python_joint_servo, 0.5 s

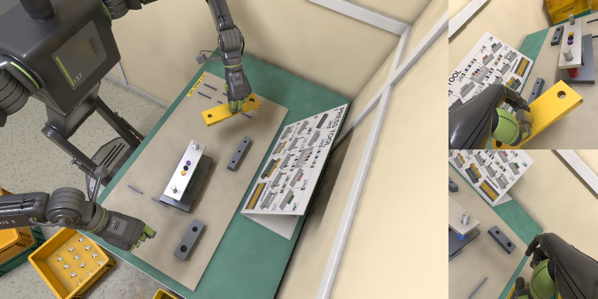R joints 110 76 -115 113 73 -51 32, 480 -331 182, 0 0 -100, 98 21 0, 26, tips 16 19 107, 17 75 108, 6 44 74, -10 40 66, -21 39 59. L joints 99 56 -105 104 88 -44 7, 516 194 167, 0 0 -100, -75 66 0, 15, tips 14 -31 124, 24 -62 125, 6 -61 126, -10 -43 56, -22 -42 51. Torso joints 479. Base. Camera 719 -380 972, -16 44 -88, 89 46 7
right.servo_j([1.922, 1.326, -2.001, 1.979, 1.280, -0.883, 0.561])
right.gripper.move(0.026)
right.move_thumb(0.016, 0.019, 0.107)
right.move_index(0.017, 0.075, 0.108)
right.move_middle(0.006, 0.044, 0.074)
right.move_ring(-0.010, 0.040, 0.066)
right.move_little(-0.021, 0.039, 0.059)
left.servo_j([1.721, 0.977, -1.841, 1.809, 1.539, -0.768, 0.129])
left.gripper.move(0.015)
left.move_thumb(0.014, -0.031, 0.124)
left.move_index(0.024, -0.062, 0.125)
left.move_middle(0.006, -0.061, 0.126)
left.move_ring(-0.010, -0.043, 0.056)
left.move_little(-0.022, -0.042, 0.051)
torso.move(0.479)
base.move(0.000, 0.000, 0.000)

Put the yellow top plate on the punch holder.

right.move_index(0.016, 0.076, 0.107)
right.move_ring(-0.010, 0.040, 0.065)
left.servo_j([1.791, 0.940, -1.832, 1.890, 1.387, -0.860, 0.477])
left.gripper.move(0.000)
left.move_thumb(0.017, -0.051, 0.117)
left.move_index(0.022, -0.052, 0.122)
left.move_middle(0.006, -0.050, 0.121)
left.move_ring(-0.011, -0.042, 0.056)
left.move_little(-0.021, -0.042, 0.051)
